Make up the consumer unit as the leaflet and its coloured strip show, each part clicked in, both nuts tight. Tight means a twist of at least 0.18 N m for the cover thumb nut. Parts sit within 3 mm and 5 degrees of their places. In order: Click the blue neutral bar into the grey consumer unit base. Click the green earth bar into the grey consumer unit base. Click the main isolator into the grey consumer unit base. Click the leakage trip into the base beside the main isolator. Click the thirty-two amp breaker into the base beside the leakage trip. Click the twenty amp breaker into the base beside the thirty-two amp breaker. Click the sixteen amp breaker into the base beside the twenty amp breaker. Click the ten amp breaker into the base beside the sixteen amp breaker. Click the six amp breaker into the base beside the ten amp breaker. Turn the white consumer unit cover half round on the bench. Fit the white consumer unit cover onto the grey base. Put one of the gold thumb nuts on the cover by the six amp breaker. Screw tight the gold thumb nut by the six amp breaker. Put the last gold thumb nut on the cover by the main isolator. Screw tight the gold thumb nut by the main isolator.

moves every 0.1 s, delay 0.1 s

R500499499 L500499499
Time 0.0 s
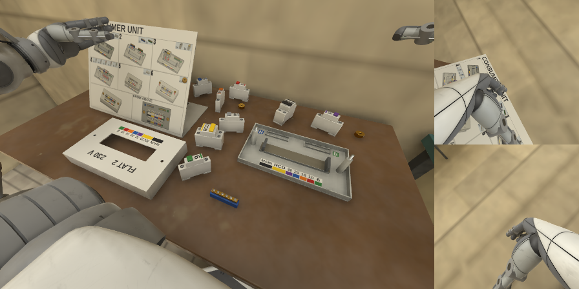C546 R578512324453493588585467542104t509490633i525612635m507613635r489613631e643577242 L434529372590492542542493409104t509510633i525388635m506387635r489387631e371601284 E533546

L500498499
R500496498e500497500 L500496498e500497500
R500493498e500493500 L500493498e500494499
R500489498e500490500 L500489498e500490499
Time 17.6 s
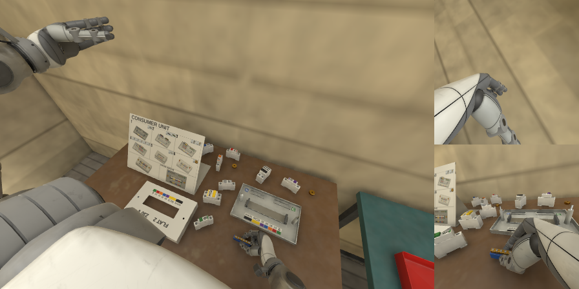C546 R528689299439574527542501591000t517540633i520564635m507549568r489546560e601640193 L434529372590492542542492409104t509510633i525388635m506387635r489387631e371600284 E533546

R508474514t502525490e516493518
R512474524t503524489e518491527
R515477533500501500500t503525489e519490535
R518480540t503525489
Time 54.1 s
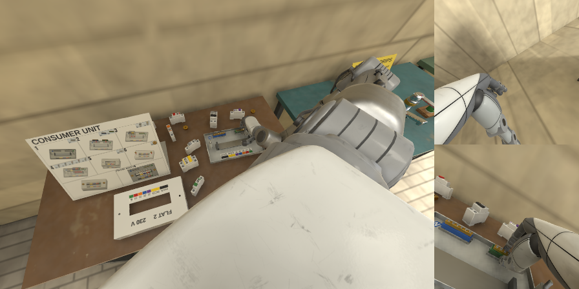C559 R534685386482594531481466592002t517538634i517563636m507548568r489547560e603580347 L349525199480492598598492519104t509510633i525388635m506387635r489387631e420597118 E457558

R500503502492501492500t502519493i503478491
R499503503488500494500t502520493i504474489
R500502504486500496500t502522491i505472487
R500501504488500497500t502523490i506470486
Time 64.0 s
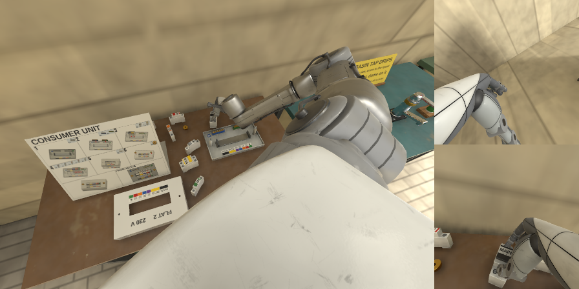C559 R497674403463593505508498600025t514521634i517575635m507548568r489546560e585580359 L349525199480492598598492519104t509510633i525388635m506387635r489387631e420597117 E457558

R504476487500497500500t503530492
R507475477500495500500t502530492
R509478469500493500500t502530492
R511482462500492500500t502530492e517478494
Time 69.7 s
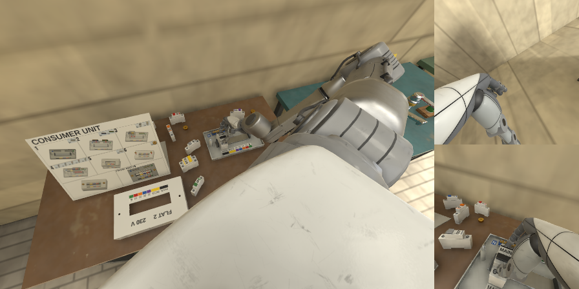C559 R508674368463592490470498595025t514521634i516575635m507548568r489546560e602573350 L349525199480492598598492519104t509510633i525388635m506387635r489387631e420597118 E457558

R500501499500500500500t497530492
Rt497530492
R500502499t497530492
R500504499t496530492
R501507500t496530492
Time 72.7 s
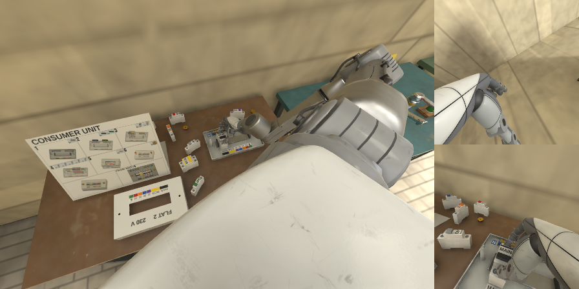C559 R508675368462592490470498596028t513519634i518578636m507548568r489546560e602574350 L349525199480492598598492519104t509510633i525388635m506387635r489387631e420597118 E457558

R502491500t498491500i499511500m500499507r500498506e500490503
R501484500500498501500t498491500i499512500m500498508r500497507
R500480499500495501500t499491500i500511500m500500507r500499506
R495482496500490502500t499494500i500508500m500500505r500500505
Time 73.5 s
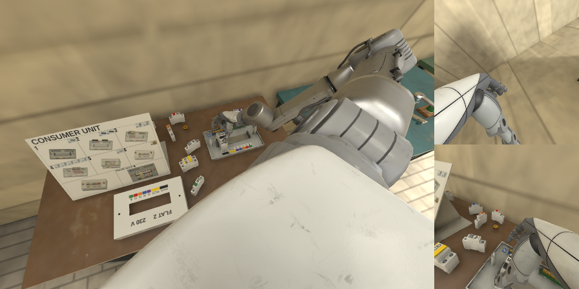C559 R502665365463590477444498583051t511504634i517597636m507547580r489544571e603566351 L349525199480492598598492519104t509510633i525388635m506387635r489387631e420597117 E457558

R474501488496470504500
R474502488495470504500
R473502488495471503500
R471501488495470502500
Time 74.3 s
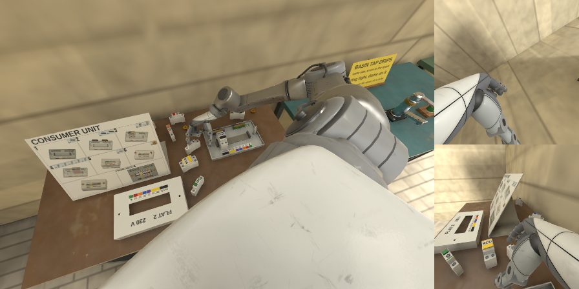C559 R480666352494581442400499508051t511504634i517597636m507547580r489544571e583588357 L349525199480492598598492519104t509510633i525388635m506387635r489387631e420597117 E457558

R472501486495471499500
R474500487496473498500
R477500488496477498500
R483500491497483498500
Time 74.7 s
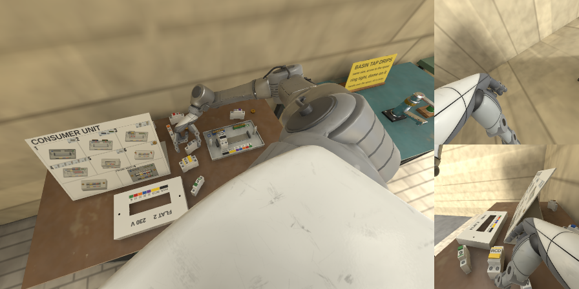C559 R469666346521576439405500467051t511504634i517597636m507547580r489544571e558595363 L349525199480492598598492519104t509510633i525388635m506387635r489387631e420597117 E457558

R489500494498489499500
R496500496500494500500
R500500498500498500500
hold
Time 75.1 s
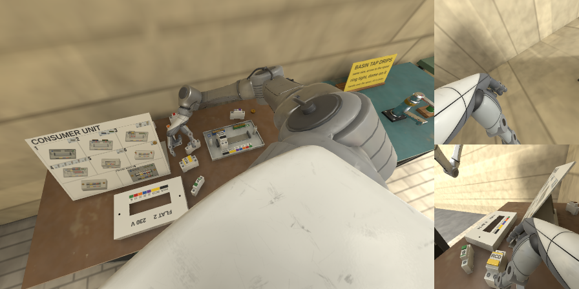C559 R465666344531574441411500454051t511504634i517597636m507547580r489544571e544596364 L349525199480492598598492519104t509510633i525388635m506387635r489387631e420597117 E457558

hold
hold
R503504495t501504500i500498500
R505509491t501507500i500494500
R507515486t502510500i500491500
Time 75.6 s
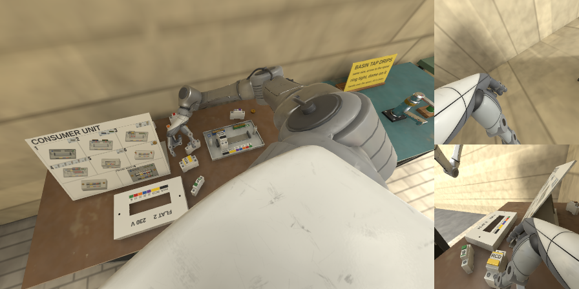C559 R466667343531574441411500454050t511505634i517597636m507547580r489544571e544597364 L349525199480492598598492519104t509510633i525388635m506387635r489387631e420597117 E457558

R508518484t502510501i500490500
R507516486t502510501i500490500
R505510491t502509500i500490500
R503505495t501507500i500489500
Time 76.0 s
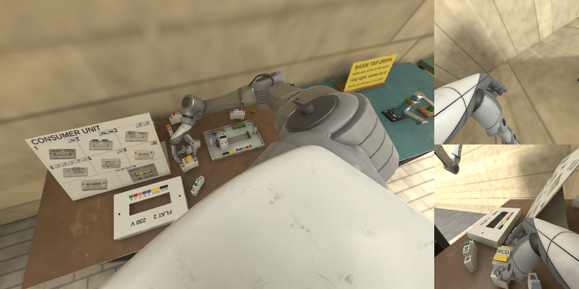C559 R468674337531574441411500454032t513518634i517584636m507547580r489544571e546601362 L349525199480492598598492519104t509510633i525388635m506387635r489387631e420597117 E457558

Rt501507500i500494500
Rt499500499i500496499
Rt500507498i501490498m500500498r500500498
Rt501514497i502484496m500500496r500500497
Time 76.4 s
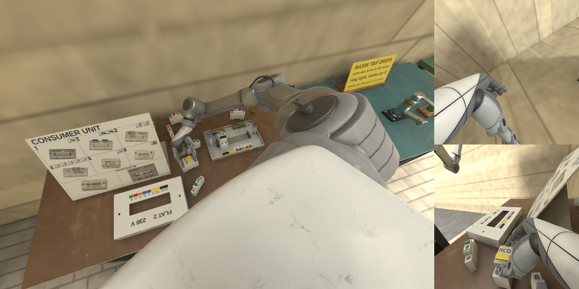C559 R469675336531574441411500454025t514521635i516579636m507547580r489544571e547601361 L349525199480492598598492519104t509510633i525388635m506387635r489387631e420597117 E457558

Rt501516497i502484496r500500497
Rt501518497i502482496m500500497r500500497
Rt501518496m500500497r500500497
Rt501518496m500500497r500500497
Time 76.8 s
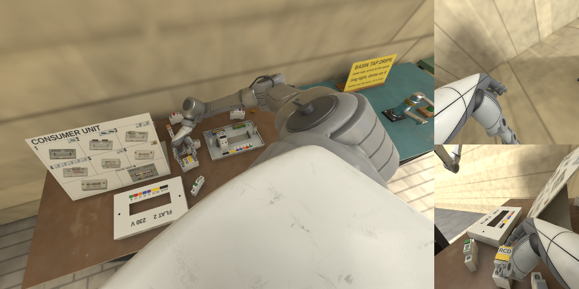C559 R469675336531574441411500454024t514522634i517577635m507547575r489544567e547601361 L349525199480492598598492519104t509510633i525388635m506387635r489387631e420597117 E457558

Rt501518497m500500497r500501497
Rt501517497m500500497r500501497
Rt501517497m500500497r500501497
Rt501517496m500501497
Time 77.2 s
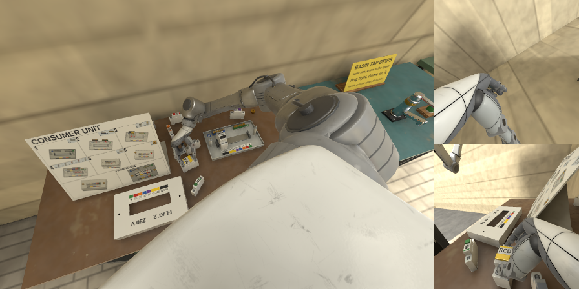C559 R469675336531574441411500454024t514522634i517577636m507547571r489545563e547601361 L349525199480492598598492519104t509510633i525388635m506387635r489387631e420597117 E457558

Rt501517496r500501498
R501499500t501521495i502479494m500501499
R501493500500501500500t502527493i503472492m500501499r500501499
R501486500t503528492i504471491
R503476501500504500500t503530492i505471491
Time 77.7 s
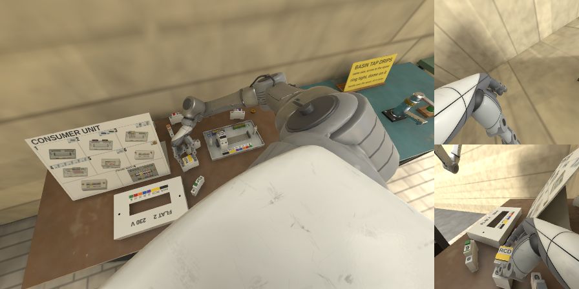C559 R469674336531574440411500455024t514522634i516576635m507549568r489546560e547601361 L349525199480492598598492519104t509510633i525388635m506387635r489387631e420597117 E457558

R506468503500509500500t503530492
R510463505500515501500t502530492
R513461507500520501500t503530491
R518465510499524500500t503530491
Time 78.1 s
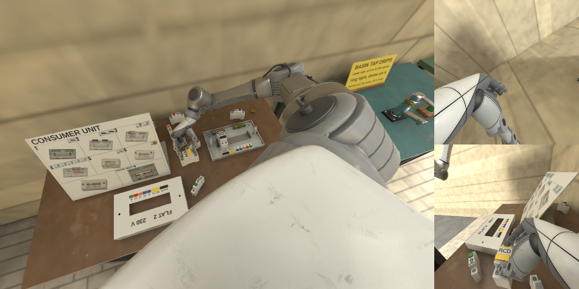C559 R471660338520575437405500470024t514522634i518576636m507549568r489546560e558593364 L349525199480492598598492519104t509510633i525388635m506387635r489387631e420597117 E457558

R522471513499527500500t503530491
R527481516499528500500t503529492
R531488518499528501500t503529492
R534495520500528501500t503529492
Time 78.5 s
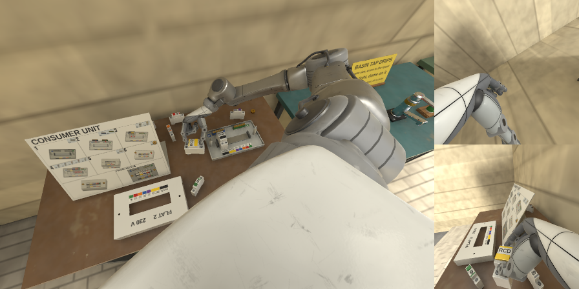C559 R481648346489575434401500516024t514522634i518576636m507549568r489546560e588579358 L349525199480492598598492519104t509510633i525388635m506387635r489387631e420597117 E457558

R536499521500528500500t503529492
R537500521500528500500t503529492
R537501521500528500500t503529492
R536501521500528500500t503529492
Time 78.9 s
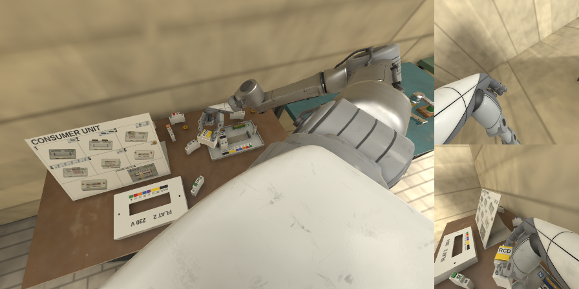C559 R494648355466575443414500550024t514522634i518576636m507549568r489546560e603573349 L349525199480492598598493519104t509510633i525388635m506387635r489387631e420597117 E457558

R535502521500528501500t503529492
R534504520500528501500t503529492
R533506519500528500500t503529492
R529509517500526500500t504529492
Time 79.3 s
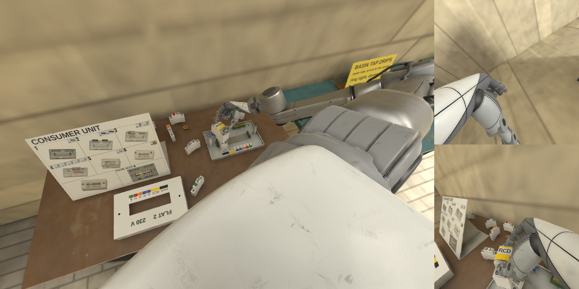C559 R509649366444574464446500584024t514522634i518576636m507549568r489546560e620573330 L349525199480492598598493519104t509510633i525388635m506387635r489387631e420597117 E457558

R525512514500522500500t504529492
R517511509501517500500t504529492
R510509506501511500500t504529492
R504506503500505500500t504529492
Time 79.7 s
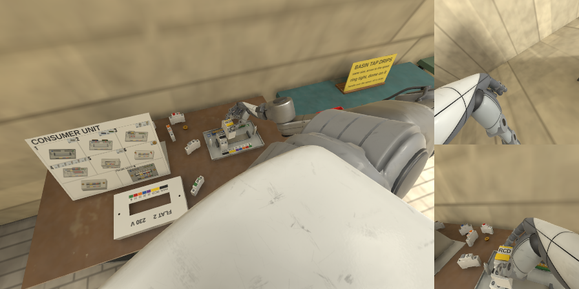C559 R516653371437575479468500595024t514522634i518576636m507549568r489546560e625579320 L349525199480492598598493519104t509510633i525388635m506387635r489387631e420597117 E457558

Rt504529492
R500500500t504529492
Rt504529492
hold
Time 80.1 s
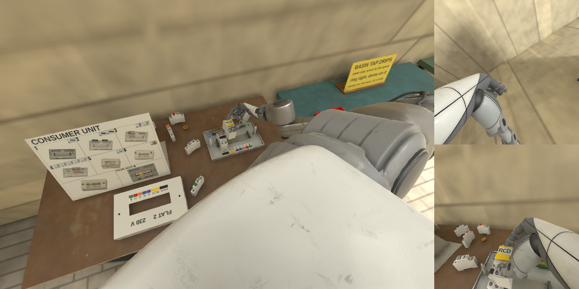C559 R517654371436575480471500596024t514522634i518576636m507549568r489546560e625581318 L349525199480492598598493519104t509510633i525388635m506387635r489387631e420597117 E457558

hold
R502502500500501500500
R503507501499502500500
R502516502497502500500
R501524503495501499500
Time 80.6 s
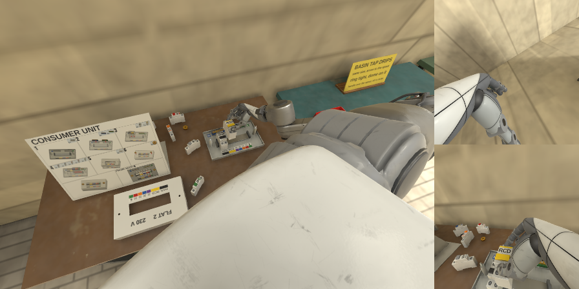C559 R518655372436574481472501596024t514522634i518576636m507549568r489546560e625582318 L349525199480492598598493519104t509510633i525388635m506387635r489387631e420597117 E457558

R500528504494500498500
R499529504495500498500
R499523502497500499500
R499516500
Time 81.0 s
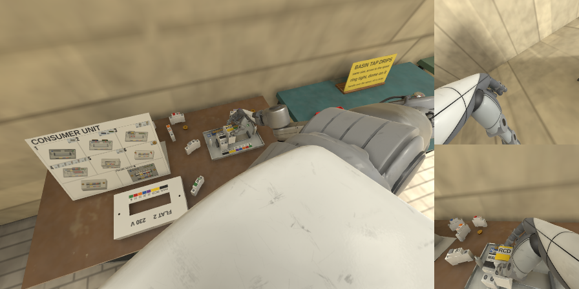C559 R517667373437574476473509596024t514522634i518576636m507549568r489546560e621587321 L349525199480492598598492519104t509510633i525388635m506387635r489387631e420597117 E457558

R500509499
R500505499
R500503499
R501501498
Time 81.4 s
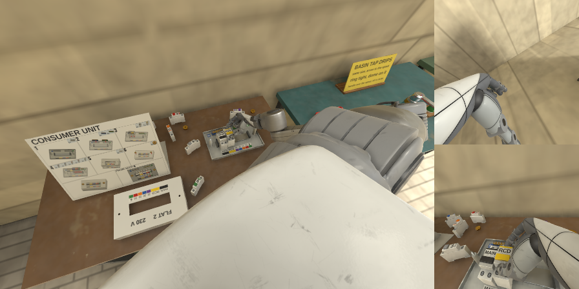C559 R517672373437574475473510596024t514522634i518576636m507549568r489546560e619591321 L349525199480492598598493519104t509510633i525388635m506387635r489387631e420597117 E457558

R502500497
R502500497501500500500
R501499497502500501500
R500499497502500501500
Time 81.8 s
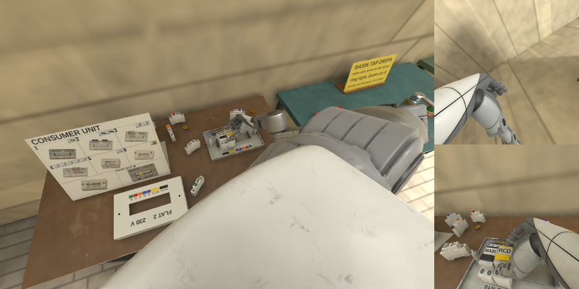C559 R517673372437574476473508596024t514522634i518576636m507549568r489546560e620593318 L349525199480492598598493519104t509510633i525388635m506387635r489387631e420597117 E457558

R500501496503500501500
R501501496504500501500
R501501497503500501500t506529492
R501501498502500501500
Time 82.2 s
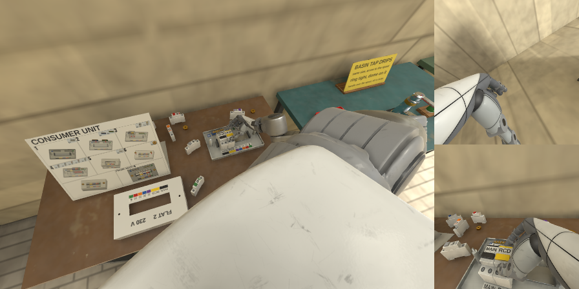C559 R517673371436574479473504596024t514523634i518576636m507549568r489546560e620596314 L349525199480492598598492519104t509510633i525388635m506387635r489387631e420597117 E457558

hold
hold
R500500499500500500500t507529492
Rt507529492
Rt507529492
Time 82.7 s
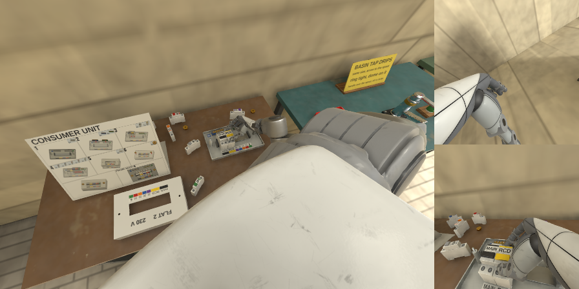C559 R517674371436574481473501596024t514523634i518577636m507549568r489546560e620598311 L349525199480492598598493519104t509510633i525388635m506387635r489387631e420597117 E457558

R500503500t507529492
R500506500t507529492
R501509499t507529492
R500513499t508529492
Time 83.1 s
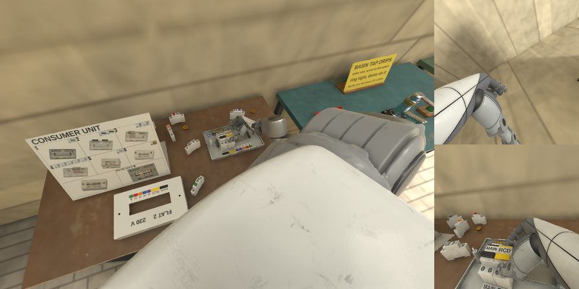C559 R517674371435574481473501596024t514523634i519577636m507549568r489546560e619599312 L349525199480492598598492519104t509510633i525388635m506387635r489387631e420597118 E457558

R500514500t503528492i502470490
Rt503528492
R501509500t503528492
R501506499t502528492
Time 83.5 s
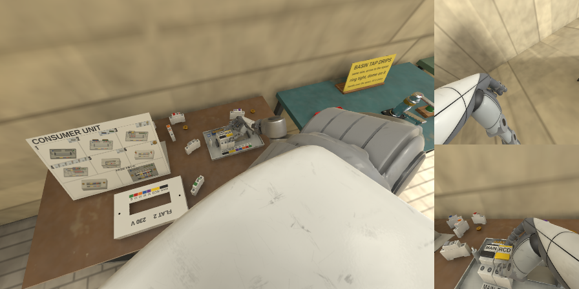C558 R517675372435573481473501596024t514523634i519576636m507549568r489546560e619600312 L349525199480492598598492519104t509510633i525388635m506387635r489387631e420597118 E457558

R500505499t502528492
Rt502528492
Rt502528492
Rt502529492
Rt502528492
